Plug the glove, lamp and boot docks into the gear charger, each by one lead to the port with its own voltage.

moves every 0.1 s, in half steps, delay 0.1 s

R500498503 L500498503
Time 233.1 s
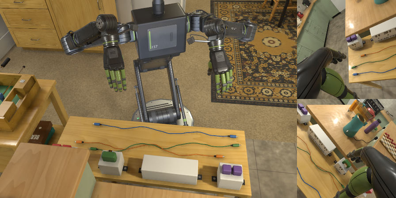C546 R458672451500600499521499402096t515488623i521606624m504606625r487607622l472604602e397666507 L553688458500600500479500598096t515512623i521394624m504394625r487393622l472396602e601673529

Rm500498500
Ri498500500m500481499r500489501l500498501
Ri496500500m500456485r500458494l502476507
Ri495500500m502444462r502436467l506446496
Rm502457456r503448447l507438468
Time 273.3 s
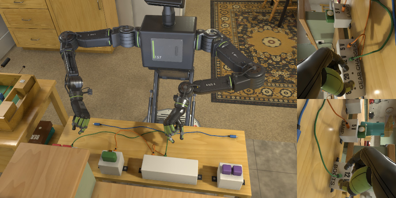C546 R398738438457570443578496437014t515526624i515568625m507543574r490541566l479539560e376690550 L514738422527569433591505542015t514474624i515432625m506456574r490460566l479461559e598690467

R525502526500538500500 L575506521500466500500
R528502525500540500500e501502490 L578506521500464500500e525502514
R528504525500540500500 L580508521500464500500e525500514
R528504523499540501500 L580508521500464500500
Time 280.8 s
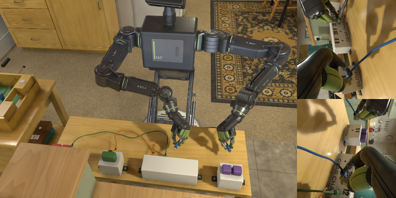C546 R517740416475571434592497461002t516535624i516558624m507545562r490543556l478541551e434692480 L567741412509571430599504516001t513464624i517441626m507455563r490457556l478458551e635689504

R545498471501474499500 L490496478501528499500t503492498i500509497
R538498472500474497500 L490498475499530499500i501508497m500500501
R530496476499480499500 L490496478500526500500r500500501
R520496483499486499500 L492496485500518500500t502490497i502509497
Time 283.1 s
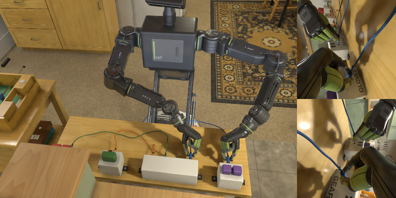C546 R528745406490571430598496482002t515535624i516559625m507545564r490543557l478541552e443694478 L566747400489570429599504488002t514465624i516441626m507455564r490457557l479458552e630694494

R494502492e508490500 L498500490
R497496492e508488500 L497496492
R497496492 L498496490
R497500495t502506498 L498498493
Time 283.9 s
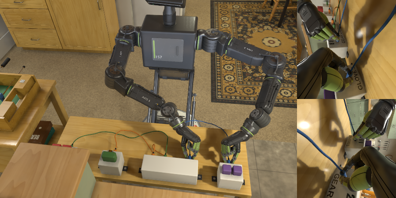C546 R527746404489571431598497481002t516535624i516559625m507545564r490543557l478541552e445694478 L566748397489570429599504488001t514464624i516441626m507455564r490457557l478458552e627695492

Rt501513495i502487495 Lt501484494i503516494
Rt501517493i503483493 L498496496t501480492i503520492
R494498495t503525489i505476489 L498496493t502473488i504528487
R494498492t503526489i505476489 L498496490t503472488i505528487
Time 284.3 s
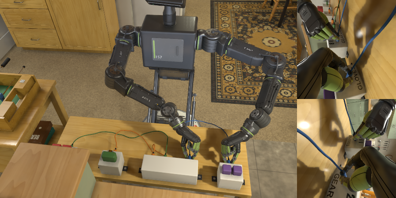C546 R527746404489571431598497481001t516535624i516558624m507545563r490543556l478542551e445694478 L566748397489570430599504488001t514464624i516441626m507455563r490457556l478458551e627695491

R492498488r500501500 L498496485
R491498484 L498496482
R488498481t502526489 L500496479
R486500480 L500496476
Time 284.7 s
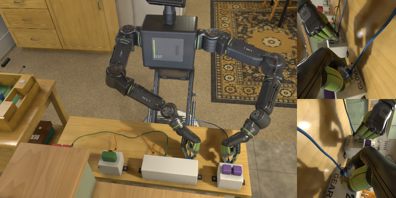C546 R527746403490571431598496482000t517536624i516558624m507545563r490543556l478542551e445694478 L566748396488570430599504487000t515464624i516442626m507455563r490457556l478458551e626695490

R486502480
Ri505475488
Lt501472487r500499499
hold
hold
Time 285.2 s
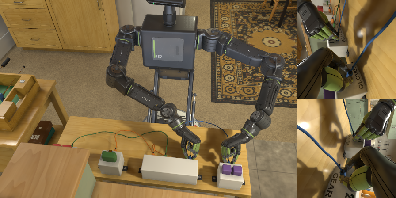C546 R527746402490571431598496482000t517536624i516558624m507545563r490543556l478542551e446693478 L566748395488570430599504487000t515463624i516442626m507455563r490457556l478458551e626696489

R486504482t500526489
R485506484
R485506481
hold
R486504480
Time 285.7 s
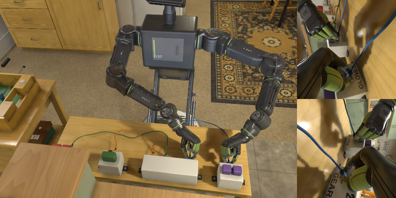C546 R527746402490571431598496482000t517536624i516558624m507545563r490543556l478542551e446694478 L566748395488570430599504487000t515463624i516442626m507455563r490457556l478458551e626696489

R488504484
hold
Lt500473488i505529486
Rt500525489
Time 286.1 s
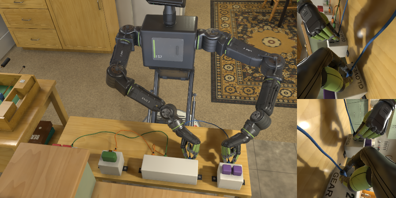C546 R527746401490571431598496482000t516536624i516558624m507545563r490543556l478542551e446694478 L566748395488570430599504487000t515463624i516442626m507455563r490457556l478458551e626696489

R491502492 L498498490
R494500497 L497498497
R497498503 L497498503
R499498507500502500500 L496498507
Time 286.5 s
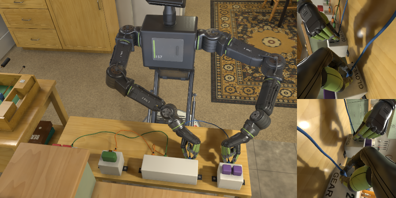C546 R527746402489571430598497482000t516536624i516558624m507545563r490543556l478542551e446694478 L566748396489570429599504488000t514463624i517442626m507455563r490457556l478458551e626695490

hold
Rt500519493i503482493r500500499
Rt499511496i502489496m500501499
hold
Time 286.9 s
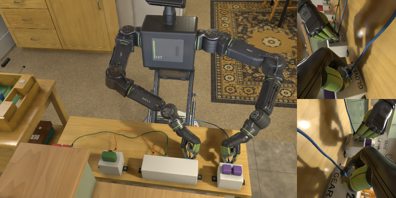C546 R527746402489571431598497481001t515536624i516558625m507545563r490543556l478542551e445694478 L566748396489570429599504488000t513463624i517442626m507455563r490457556l478458551e627695491

hold
hold
R500496506 Lt503472488
R499496507
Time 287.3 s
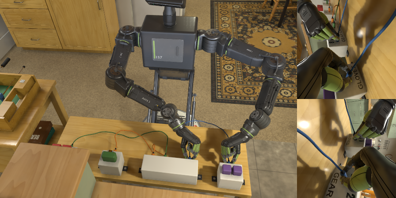C546 R527747402489571431598497481002t514535624i516558625m507546562r490543556l478542551e445694478 L566748396489570429599504488000t512463624i517442626m507455563r490457556l478458551e627695491

Rt500513496i502487495
Rt502515495i503484494
Rt502518493i503482492m500500501
Rt503521492i504479491 Lt504472487
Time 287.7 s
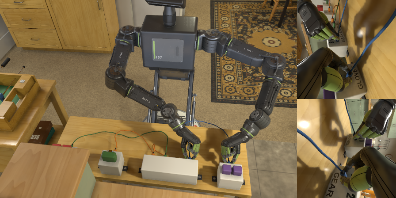C546 R527746402489571431598497481001t514535624i516558625m507546562r490543556l478542551e445694478 L566748396489570429599504488000t512463624i517442626m507455563r490457556l478458551e627695491

Rt501511496i502489496 Lt502485495i502515495
Rt500499500i500501500m500500499 Lt499500500i500501500
Rt500497500i500502500m500500499 Lt500502500i500498500
Rt500496500i500504500 Lt500504500i500496500
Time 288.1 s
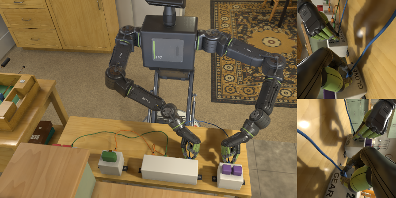C546 R527746402489571431598497481003t514534624i516559625m507546562r490543556l478542551e445694478 L566748396489570429599504488002t512465624i517441626m507455563r490457556l478458551e627695491

Rt501493500i500507500m500500502r500499502l500499501 Lt501509499i499491499m500500502r500501502l500501501
R500498503t501493500m500498507r500496503l501497503 Lt502509499m500501505r500500504l501503503
Rt501495501i499504501m499499506r500499505l500499504 Lt502506500i498495499m500500506r500501504l500502505
Rm499498507r500499504l500499503 Li499499500m500500506r500503504
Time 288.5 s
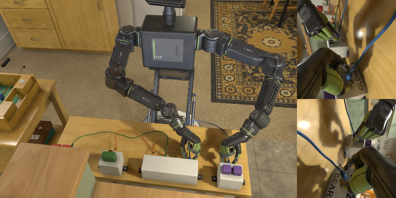C546 R527746403489571431598497481013t514527624i516566625m507544566r490541558l478540553e445694478 L566748396489570429599504488014t513474624i516433625m507456566r490457559l479460553e627695491

R499494504m499500506r500500507l501499506 L499494504t501499501m499500506r500503504l500500502
R499488510m500500505r500499505 L499488510m499500502r500500503l501500502
R498476520m500500502r500500504 L501476520t501499500m500500502r500499504
R500466533m500500502 L502466534m500500502r500500502
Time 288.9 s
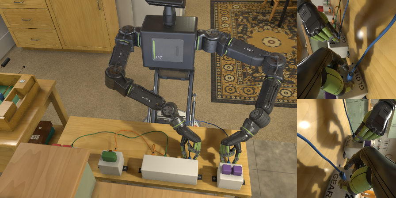C546 R527745404489571431598497481014t514526625i515567626m506543573r490540565l479539559e445694478 L566747397489570429599504488015t514474625i515432626m506456572r490459563l479461556e627695492

R501458547500502500500 L505456545500498500500m500500502r500500502l500500502
R499452555500506500500 L510452555500494500500r500501501
R492450560500512500500e483472504 L517450559500486500500m500500501l500500502e516492530
R482450559500522500500e488470505 L527452554500478500500e527484562
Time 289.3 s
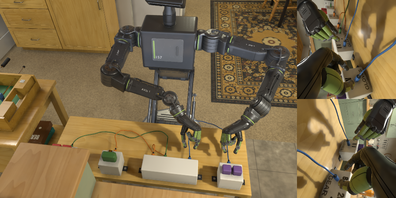C546 R528736414487571431597496478014t514526625i515567626m506543574r490541566l479539559e440690479 L568738407491570429600504491014t515474624i515432626m506456573r490460566l479461559e633691500

R473452557500530500500e492474503 L535452550500472500500
R468450554500534500500e497470503 L538450547500468500500
R466452553501534501500e503468503 L539452546500466500500
R469454550501532501500e509468502 L539454543500466500500
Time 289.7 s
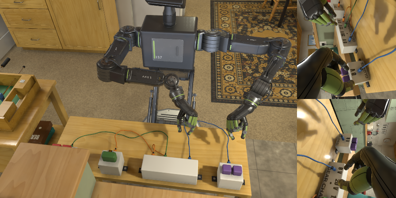C546 R522726426473571435590496458014t514526625i515567626m506543574r490541566l479539559e437684480 L577728417507569428599503512014t515474624i515432626m506456574r490460566l479461559e639690514

R474462544501528501500e511470502 L532462536501472501500
R480472531500520503500e511474502 L521472524500480500500
R488484516500512503500 L511482515500488500500
R495492506500506500500
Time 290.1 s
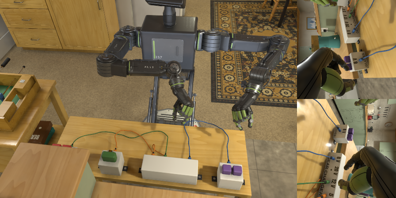C546 R517719434462571441582496443014t514526625i515567626m506543574r490541566l479539559e438678480 L584721424519569430595504530014t515474624i515432626m506456574r490460566l479461559e641692523

R497498503 L500496503
L499498501
hold
hold
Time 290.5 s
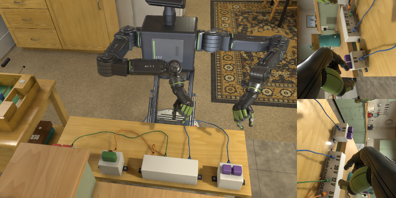C546 R516719434461571442581496441014t514526625i515567626m506543574r490541566l479539559e439677481 L585720424520569431595504531014t515474624i515432626m506456574r490460566l479461559e642692524

hold
R499498501
hold
hold
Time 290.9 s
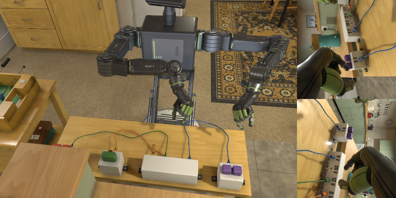C546 R517719434461571442581496441014t514526625i515567626m506543574r490541566l479539559e439677481 L585720424520569431595504531014t515474624i515432626m506456574r490460566l479461559e642692524

R499498501
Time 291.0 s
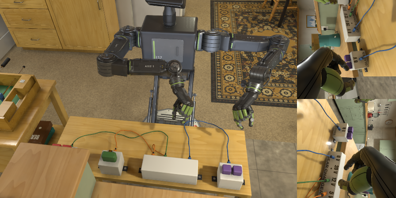C546 R517719434461571442581496441014t514526625i515567626m506543574r490541566l479539559e439677481 L585720424520569431595504531014t515474624i515432626m506456574r490460566l479461559e642692524

done
